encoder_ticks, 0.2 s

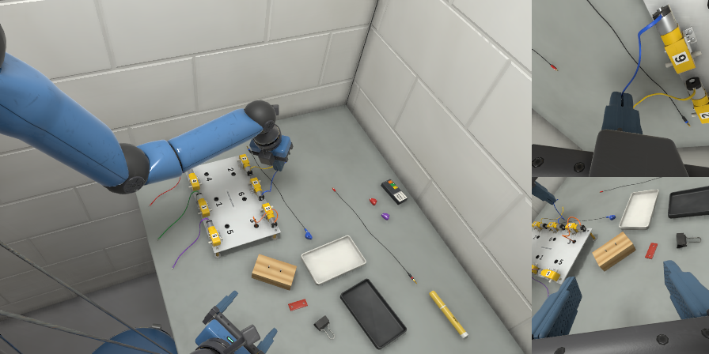R joints -21 -32 117 25 -32 164, 375 -49 163, 67 50 -55, 47 -86 -20, 94. L joints 13 18 75 2 -73 -147, 606 330 105, 34 4 -94, -68 70 -22, 1. Torso joints 830. Base. Camera 238 -298 983, 29 54 -79, 92 -38 8
1810,1688,3384,2329,1680,3916,94,2198,2247,2901,2074,1220,373,1,830,0,0,2048

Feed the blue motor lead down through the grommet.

1809,1688,3384,2328,1680,3917,94,2219,2244,2941,2117,1161,442,0,830,0,0,2048
